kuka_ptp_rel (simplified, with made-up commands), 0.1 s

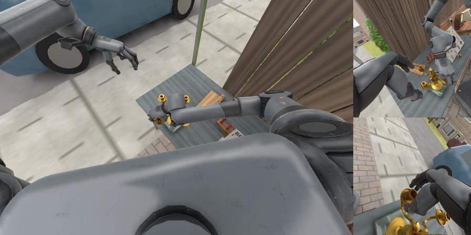R joints 37 44 -80 118 30 -45 17, 390 35 206, 3 -4 -100, 32 95 -2, 48, tips 17 17 124, 27 82 124, 6 83 124, -13 40 64. L joints 74 63 -69 85 140 -72 -59, 554 128 447, -26 -19 -95, 0 98 -20, 67, tips 17 -5 124, 27 -88 125, 6 -88 125, -13 -41 67. Torso joints 843. Base. Head -11 66. Camera 109 -12 834, 40 -8 -91, -19 -98 0

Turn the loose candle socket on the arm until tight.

R: PTP_REL {A1 0.00, A2 0.05, A3 0.02, A4 -0.01, A5 0.07, A6 0.07, A7 -0.06}
R: GRIP(46.5)
R: SET_ring({ring_x 0.2, ring_y 0.4, ring_z 1.1})
L: PTP_REL {A1 -0.02, A2 -0.02, A3 -0.02, A4 0.08, A5 -0.04, A6 0.08, A7 0.06}
L: GRIP(67.4)
